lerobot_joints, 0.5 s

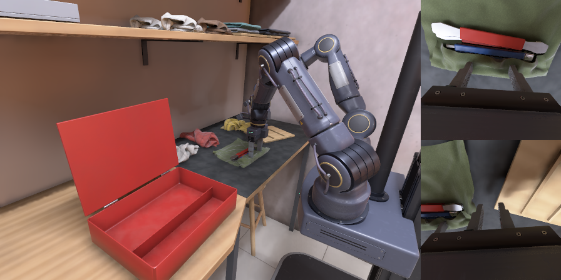R joints 0 32 -2 96 -22 59 16, 465 -239 56, -9 1 -100, -6 -100 0, 28. L joints -29 51 12 93 -31 54 57, 417 -68 31, 0 0 -100, -6 -100 0, 70. Torso joints 441. Base. Camera 57 845 471, 51 -77 -38, -83 -56 2
{"right_j1.pos": -0.3, "right_j2.pos": 31.7, "right_j3.pos": -1.6, "right_j4.pos": 96.4, "right_j5.pos": -22.3, "right_j6.pos": 58.9, "right_j7.pos": 16.0, "right_grip.pos": 25, "left_j1.pos": -29.4, "left_j2.pos": 50.9, "left_j3.pos": 11.9, "left_j4.pos": 92.7, "left_j5.pos": -31.2, "left_j6.pos": 54.2, "left_j7.pos": 56.9, "left_grip.pos": 64, "t1.pos": 441.5, "forward.pos": 0.0, "left.pos": 0.0, "turn_left.pos": 0.0}

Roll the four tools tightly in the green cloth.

{"right_j1.pos": -0.3, "right_j2.pos": 31.7, "right_j3.pos": -1.6, "right_j4.pos": 96.4, "right_j5.pos": -22.3, "right_j6.pos": 58.9, "right_j7.pos": 16.0, "right_grip.pos": 25, "left_j1.pos": -30.0, "left_j2.pos": 50.3, "left_j3.pos": 11.8, "left_j4.pos": 94.8, "left_j5.pos": -31.2, "left_j6.pos": 53.1, "left_j7.pos": 58.0, "left_grip.pos": 64, "t1.pos": 441.3, "forward.pos": 0.0, "left.pos": -0.2, "turn_left.pos": 0.0}
